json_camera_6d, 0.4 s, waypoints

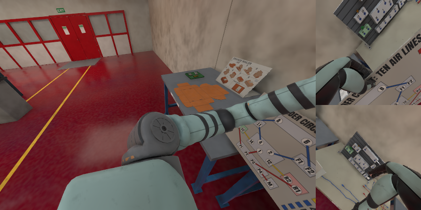R 423 85 -171, 7 79 61, 98 -19 12, 81, tips 13 -10 103, 18 89 104, 3 90 105. L 490 85 314, -9 80 59, -98 2 -18, 0, tips 13 -39 103, 18 -49 105, 3 -50 104. Base. Head 78 37. Camera 633, -8 -79 -61
{"right": {"position": [0.423, 0.085, -0.171], "rotation": [-0.209, -0.589, 0.781, 0.975, -0.187, 0.120], "gripper": 0.081, "thumb": [0.013, -0.010, 0.103], "index": [0.018, 0.089, 0.104], "middle": [0.003, 0.090, 0.105]}, "left": {"position": [0.490, 0.085, 0.314], "rotation": [0.152, 0.597, -0.788, -0.984, 0.017, -0.177], "gripper": 0.000, "thumb": [0.013, -0.039, 0.103], "index": [0.018, -0.049, 0.105], "middle": [0.003, -0.050, 0.104]}, "base": [0.000, 0.000, 0.000], "head": [1.362, 0.647]}

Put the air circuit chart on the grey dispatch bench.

{"right": {"position": [0.423, 0.084, -0.171], "rotation": [-0.209, -0.589, 0.780, 0.975, -0.186, 0.120], "gripper": 0.081, "thumb": [0.013, -0.010, 0.103], "index": [0.018, 0.089, 0.104], "middle": [0.003, 0.090, 0.105]}, "left": {"position": [0.469, 0.046, 0.362], "rotation": [0.532, 0.489, -0.691, -0.844, 0.239, -0.480], "gripper": 0.000, "thumb": [0.015, -0.052, 0.095], "index": [0.017, -0.039, 0.100], "middle": [0.004, -0.046, 0.102]}, "base": [0.000, 0.000, 0.000], "head": [1.359, 0.646]}
